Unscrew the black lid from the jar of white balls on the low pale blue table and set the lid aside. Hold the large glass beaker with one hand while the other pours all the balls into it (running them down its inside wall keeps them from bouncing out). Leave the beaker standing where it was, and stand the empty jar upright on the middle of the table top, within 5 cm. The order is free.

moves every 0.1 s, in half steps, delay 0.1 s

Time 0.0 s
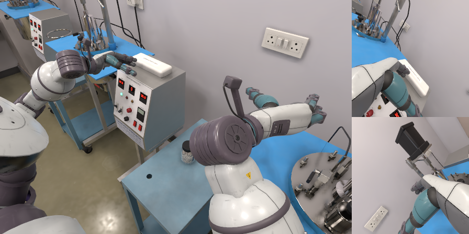C542 R562578353532524592595498467119t521486652i530630654m506630655e548644233 L452613457591541509516487402119t521513652i530370654m506370654e321660447

hold
R500494500e500510513 L500494500e508508499
R498482499e499522540 L498482499e526516495
R498468499e499526560 L498468499e540516493
R500456500e496518570 L500456500e546506493
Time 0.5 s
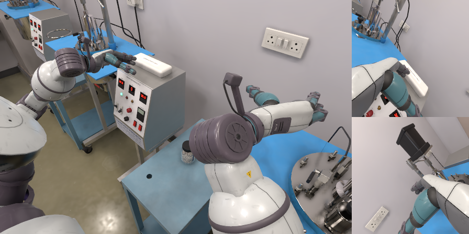C542 R561575352532524592595498468119t521486652i530630654m506630655e548646237 L452610457591540509516487402119t521513652i530370654m506370654e324662446

R500444500e495506575 L500444500e550496493
R497438500501500498500e493494575 L500438500501500498500e550486493
R497446500e492490560 L501446498e540482493
R499458502e490486543 L501456498e528480494
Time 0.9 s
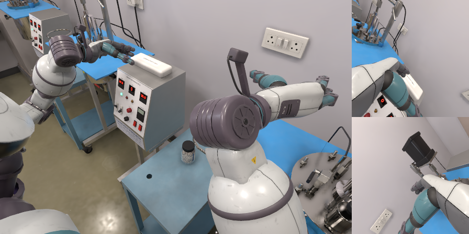C542 R561564352532524592595498468119t521486652i530630654m506630655e547647251 L452599457591540509515487402119t521513652i530370654m506370654e333661445

R502460501e489484537 L501460498e525480491
R502456501e490482543 L500456500e527478491
R500456500e489480544 L500456500e529478492
R500462500e487482540 L500460500e527480491
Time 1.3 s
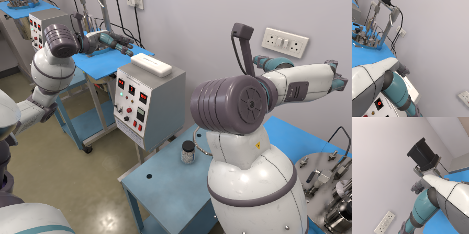C542 R561555352532523592595498468119t521486652i530630654m506630655e545644260 L452590457591540509515487402119t521513652i530370654m506370654e339657443

R499464502e485484542 L502464501e527482488
R502460501e483484548 L502462501e531482486
R500466503e477490556 L502464501e535488484
R503476502e470500555 L502476501e533496477
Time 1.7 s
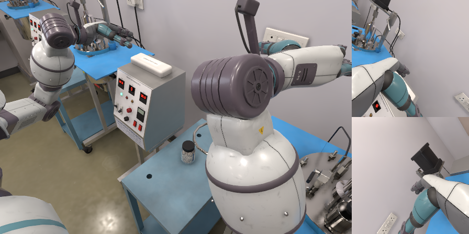C542 R561547352532523592595498468119t521486652i530630654m506630655e542641268 L452582457591540509515487402119t521513652i530370654m506370654e345653441

R502492504499502502500e471512554 L502492501499498502500e533510477
R503502502e482512537 Le524512486
hold
L500498500
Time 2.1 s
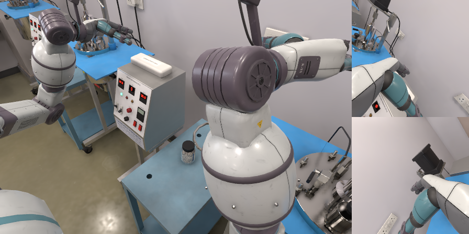C542 R562546353532524592595499467119t521486652i530630654m506630655e537642278 L452580457591541509516486402119t521513652i530370654m506370654e351654437

hold
hold
Re507494485
Re515480454
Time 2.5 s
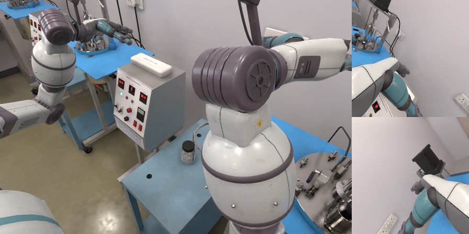C542 R562546353532524592594498467119t521486652i530630654m506630655e537642279 L452580457591541509516487402119t521514652i530370654m506370654e351654437

Re523468427
Re523460417
Re521458417
R498498499e518454418
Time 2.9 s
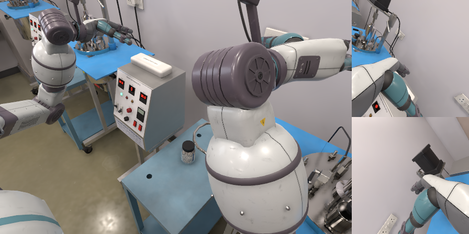C542 R562546353533524591594498467119t521486652i530630654m506630655e541637267 L452580457591540509516487402119t521514652i530370654m506370654e351654437

Re517452419
Re514448420
Re511446423 L500500500
Re507444425
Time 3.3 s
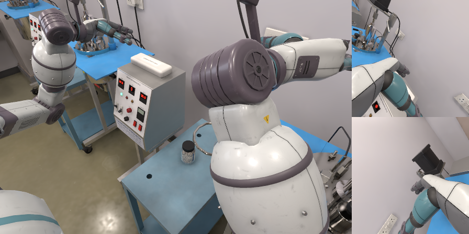C542 R562546353533524591594498467119t521486652i530630654m506630655e544627251 L452580457591540509516487402119t521513652i530370654m506370654e351654437

Re504444430
Re501442433
Re500442434
Re498446440
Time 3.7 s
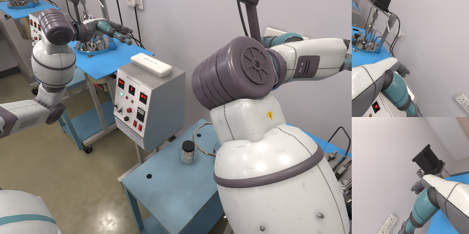C542 R562546353533524591594498467119t521486652i530630654m506630655e545616237 L452580457591540509516487402119t521514652i530370654m506370654e351654437

Re496446446
Re494446452
Re493448454
R500498497e492452458
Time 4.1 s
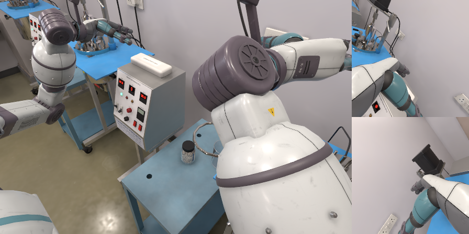C542 R562546353533524591594498467119t521486652i530630654m506630655e545605227 L452580457591540509516487402119t521513652i530370654m506370654e351654437

Re491454463
Re491458465
Re491458473
Re491462473
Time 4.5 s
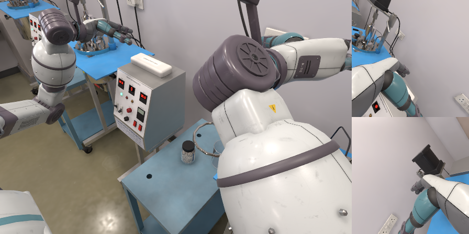C542 R562546353533524591594498467119t521486652i530630654m506630655e543595219 L452580457591540509516487402119t521513652i530370654m506370654e351654437

Re490460474
Re490462474
Re490464477
Re492470481
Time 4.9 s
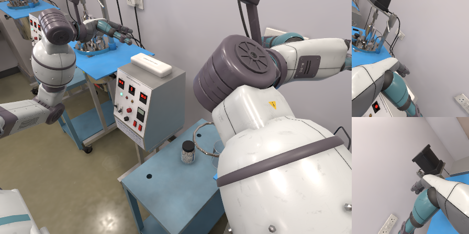C542 R562546353532524592594498467119t521486652i530630654m506630655e541588214 L452580457591540509516487402119t521513652i530370654m506370654e351654437

Re493474482
hold
hold
hold
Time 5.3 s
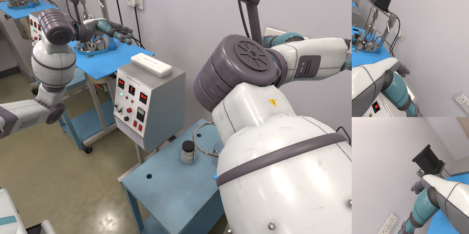C542 R562545353532524592594498467119t521486652i530630654m506630655e539583211 L452580457591540509516487402119t521513652i530370654m506370654e351654437

hold
R497508508499496504500t500502501i500498501m500497500 L511506489502500501500
R491516515498492509500t500506501i500494501m500494500 L522514474
R481532528497484518500t500509501i500491501m500491500 L543526450503498502500
R473544542495480524500t500510501i500490500m500490500 L560538432504496501500
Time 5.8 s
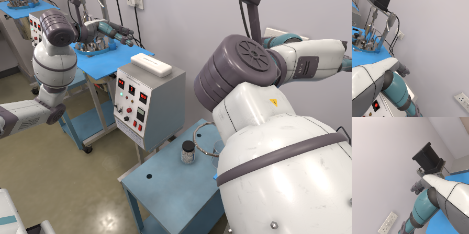C542 R561547354529526592595501470117t521489653i530626654m506627654e540583212 L454581455591541510516487402119t521513652i530370654m506370654e352655437

R468552551491478528500t500510500i500490500m500489500e510498526 L572548419506496502500e557520486
R464552556488478529500t500510500i500490500m500489500e514496534 L572558419506494502500e556522483
R462550559485478529500t500511500i500490500m500489500e517496543 L568562421506494502500e555526477
R461554561484480528500t500507500i500495500m500497500e520498553 L565570422505494504500e556532470
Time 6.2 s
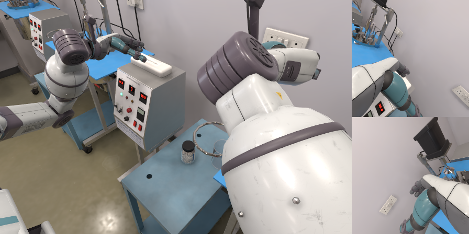C542 R554557364510534593597517483091t522502653i530613655m506614654e542583216 L467591440590542515520492402119t521514652i530370654m506370654e363659434

R460552562480482525500t499500500i500501500m500499500 L563574425505496504500e547536465
R460554562479484524500t500501500i500499500m500498500 L561582428504496501500e538540461
R458552564477486523500t500507500i500495500 L556588434504494501500e527546458
R457550565476490522500t501518499i500487499m500494499 L550592438504494501500e520546455
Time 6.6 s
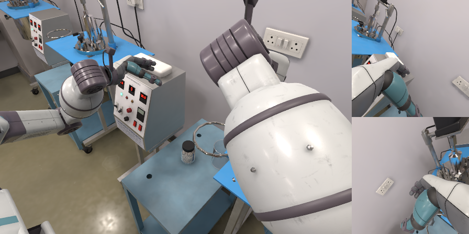C542 R546567374494545589595531491081t521508653i530609655m506610654e546582228 L478603427588543520524495403119t521514652i530370654m506370654e373666428

R454550566475492519500t500500499i500499500m500499500 L544598443504494501500e507548452
R453554565472494516500t500494500 L537606448503494500500e495550451
R450552562472496514500i500506500 L531612456503494500500e485550451
R448552561470498510500 L526614462503494500500t500499500i500501500m500502500e477546452
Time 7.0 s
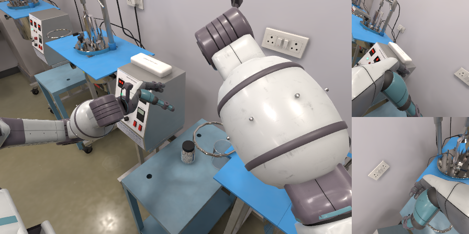C542 R535580388479558579589545491071t522513653i530604655m506606654e549581247 L489625414587542526529499404119t521514652i530370654m506370654e375675418

R446552560467500507500t500499500 L522618469503494500500t500495501i500505501m500505500e467542454
R446552557466502504500 L515618474501494498500t500492501i500508501m500508500e463538456
R443554552464506500500 L510622480501494498500t500492501i500507501m500510500e459536458
R441556548463508499500 L507622485501494498500t500494500i500505500m500505500e459534461
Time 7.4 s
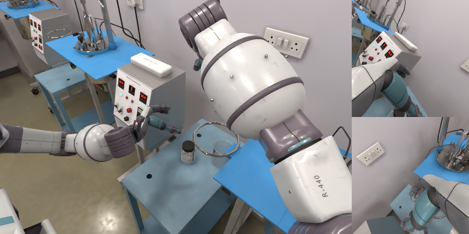C542 R526589398475571566586547482076t522510653i530606654m506606654e550578269 L493646408586542531533501406116t522510653i530374654m506373654e369684409

R437554545461510495500e473448618 L502622491501494498500t500495500i500504500m500505500e457528464
R438554541459510494500e460422611 L498622496500492497500i500504500m500503500e457524467
R438550535460512489500e450406608 L494622501500492497500t500496500i500501500m500502500e460520469
R437552530459514488500e439408612 L494622505500494497500t500492501i500504500m500503500e464520472
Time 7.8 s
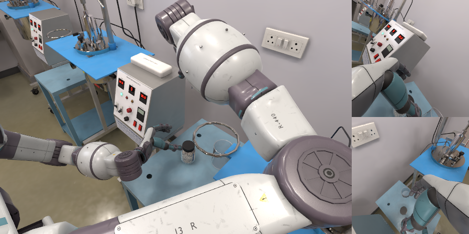C542 R513603408480587544585538464076t522510653i530606654m506606654e545568292 L494674405584540536539501408099t522501653i530382655m506382654e361690401

R436554524457514487500e428412613 L493622510500494500500t500499500i500499500m500501500e468518473
R439552521458514485500e418420613 L493620515500494500500t500502500i500501500e474514475
R447546517461514485500e417434605 L498608519500494497500i500499500e484512478
R453540512467514487500e422452591 L503592520500494497500e491518465
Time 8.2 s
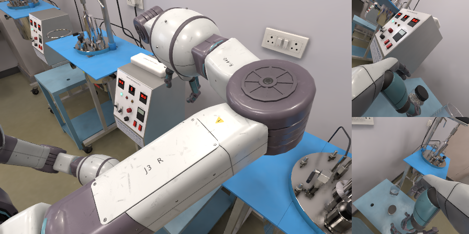C542 R501614412491598519583517447076t521510653i530606654m506606654e531551314 L493698407583539540543501410094t522498653i530383655m506384654e355694396

R468526506476510492500e440466565 L508562516498494499500e498522460
R479516501485506493500e458476541 L511536511e502518464
Re480488520 L508514506e503510480
L503506502
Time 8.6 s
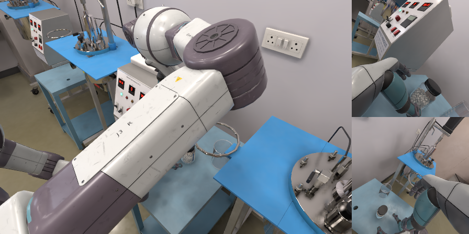C542 R494621413499600501579501439076t521510653i530606654m506606654e518543329 L494713411582537543546500411096t522500653i530384655m506384654e354698389

R500500500
hold
L500498500
R500500500
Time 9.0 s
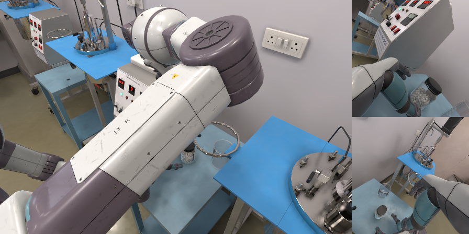C542 R493621413500600500579500439076t521510653i530606654m506606654e517543330 L494713411582538543547500411096t522500653i530384655m506384654e354698388

hold
L500498500
hold
hold
hold
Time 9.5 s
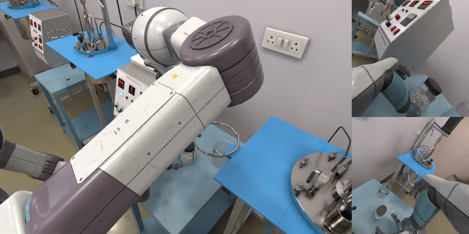C542 R493621413500600500579500439076t521510653i530606654m506606654e518543329 L494713411582538543546500411096t522500653i530384655m506384654e354698388

L514504505t500497500i500502500m500503500
L527508511t500498500i500501500m500501500
L544514519t500491501i500505501m500503500e540498501
L553518523t500499500i500501500m500501500e548498504
L553518526t500497500i500501500m500502500e549496502
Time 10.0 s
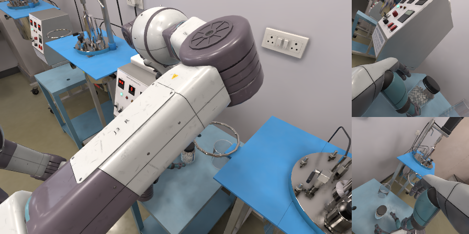C542 R493621413500600500579500439076t521510653i530606654m506606654e518543329 L499714413582538543546500411091t522497654i530386655m506386654e358698388

L549516522t500492500i500504500m500504500e546498500
L541512519t500502499i500500499m499500500e538496499
L536512515m500499500
L527508511
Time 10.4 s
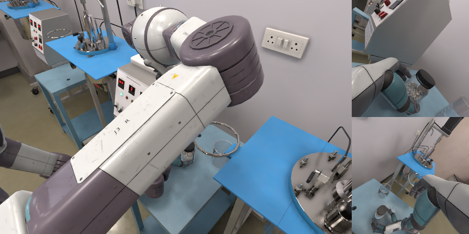C542 R493621413500600500579500439076t521510653i530606654m506606654e518543329 L509718418582538543547500412082t522491654i530389655m506389654e367698388

L515506507t500503500i500499500e512506484
hold
L502500501
hold
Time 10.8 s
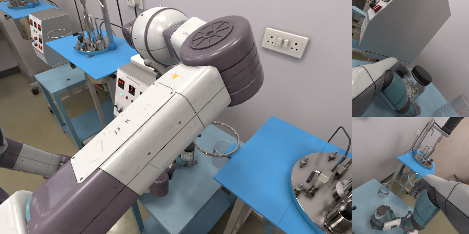C542 R493621413500600500579500439076t521510653i530606654m506606654e518543329 L513719420582538543547500412090t521497653i530387654m506387654e371698386

Lt500495500i500504500m500504500
Lt500494500i500506500m500505500
Lt500494500i500506500m500505500
Lt500495500i500506500m500505500
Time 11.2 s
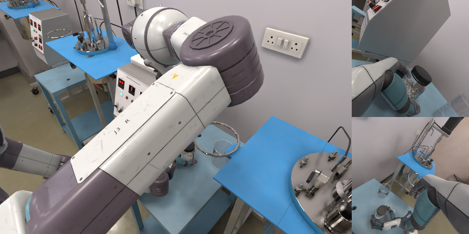C542 R493621413500600500579500439076t521510653i530606654m506606654e518543329 L513719420582538543547500411082t522493653i530391654m506391654e371698386

Lt500495500i500506500m500505500
Lt500495500i500505500m500505500
Lt500495500i500505500m500505500
Lt500495500i500505500m500505500
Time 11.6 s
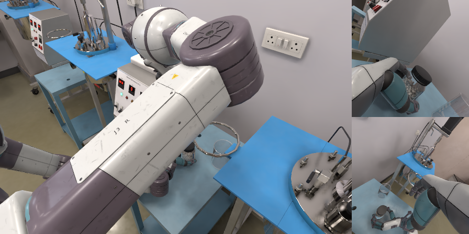C542 R493621413500600500579500439076t521510653i530606654m506606654e518543329 L513719420582538543547500411070t522487653i530398654m506397654e371698386

Lt500496500i500505500m500499500
Lt499500500i500501500m500501500
Lt500488499i500507499m500504499
Lt501476497i500515498m500509498
Lt502468494i500521497m500511498
hold
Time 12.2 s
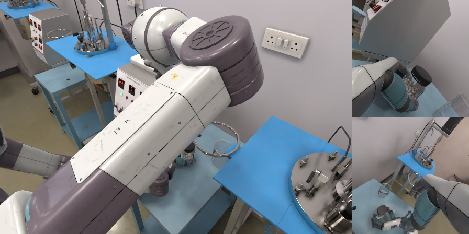C542 R493621413500600500579500439076t521510653i530606654m506606654e518543329 L513719420582538543547500411062t521483653i530402654m506399654e371698386

Lt503468494i500522497m500513498
hold
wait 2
L492486497
L485466493500498500500
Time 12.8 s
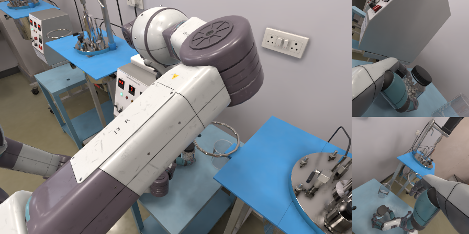C542 R493621413500600500579500439076t521510653i530606654m506606654e518543329 L513719420582538543547500412061t521482653i530402655m506400654e371698386

L473432486501494498500e487502500
R498500499 L462404481501490498500e489500501
R498508499e495494504 L455386480500488500500e493500502
R498520499e489486504 L455382483500486500500
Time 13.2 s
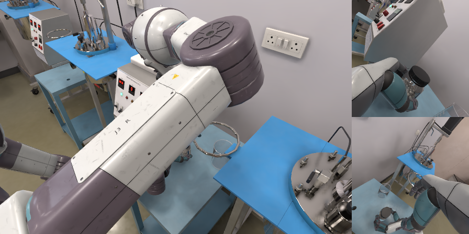C542 R493621413500600500579500439076t521510653i530606654m506606654e518543329 L507705417580538547550500414059t520481653i530404655m506400654e368698386

R500540500e485488509 L456384481500486500500e506508482
R500552500e493506512 L456384481501486498500e513516457
R501558498e502522514 L458394483500486500500e518516461
R501552498500500500500 L463406486501486498500e523506480
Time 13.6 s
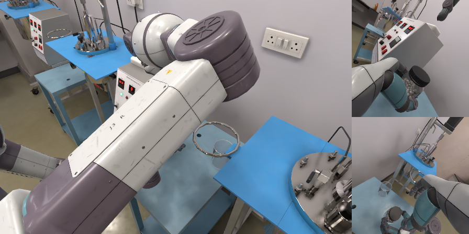C542 R493630413500600500579500439076t521510653i530606654m506606654e516542331 L497683413575538554558500418059t520481653i530404655m506400654e368700382

R500538500 L475432490501490498500
R499524502 L484456495501494498500
L494478498
L498488499t505469494
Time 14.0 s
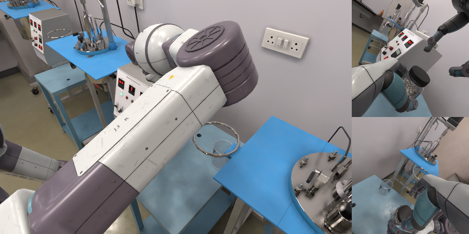C542 R493637413500600500579500439076t521510653i530606654m506606654e516546333 L492671412572538558562500422059t520481653i530404655m506400654e371701379

R500500497
hold
hold
R494512495502500497500t500501500i500499500
